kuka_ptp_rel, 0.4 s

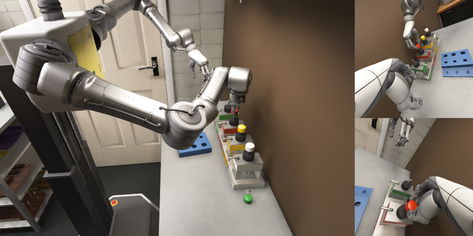R joints 61 23 -61 83 67 -57 -6, 684 75 1054, 0 -1 -100, 34 94 0, 24, tips 15 30 134, 26 70 136, 6 71 135, -11 47 60. L joints 76 89 -105 124 69 -19 15, 551 345 1099, 0 0 -100, -70 71 0, 52, tips 13 -16 134, 25 -85 136, 7 -85 135, -11 -44 71. Torso joints 922. Base. Camera 431 -769 1615, -1 82 -57, 100 -3 -7

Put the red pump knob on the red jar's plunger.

R: PTP_REL {A1 -0.04, A2 0.05, A3 0.01, A4 -0.10, A5 0.08, A6 0.06, A7 -0.18}
R: GRIP(9.6)
L: GRIP(52.2)
